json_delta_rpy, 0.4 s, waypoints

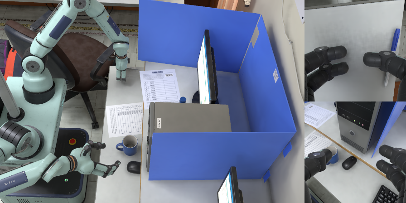R 487 -329 372, 68 47 -57, 57 -82 0, 83, tips 0 -54 177, 15 52 178, -15 52 178. L 494 385 26, 0 2 -100, 3 100 2, 24, tips 0 24 159, 15 -23 160, -15 -23 160. Camera 621 -984 1725, 3 57 -82, 100 2 5

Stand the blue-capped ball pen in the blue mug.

{"right": {"position": {"x": -0.1, "y": -0.1, "z": 0.1}, "thumb": {"thumb_x": 0.0, "thumb_y": 0.6, "thumb_z": 0.0}, "index": {"index_x": 0.0, "index_y": 0.3, "index_z": 0.0}, "middle": {"middle_x": 0.0, "middle_y": 0.9, "middle_z": 0.0}}, "left": {"position": {"x": -11.9, "y": 80.2, "z": -0.4}, "rotation": {"roll": -0.1, "pitch": 0.1, "yaw": -5.5}, "thumb": {"thumb_x": 0.0, "thumb_y": 0.2, "thumb_z": 0.2}, "index": {"index_x": 0.0, "index_y": -0.2, "index_z": 0.1}, "middle": {"middle_x": 0.0, "middle_y": -0.3, "middle_z": 0.1}}}
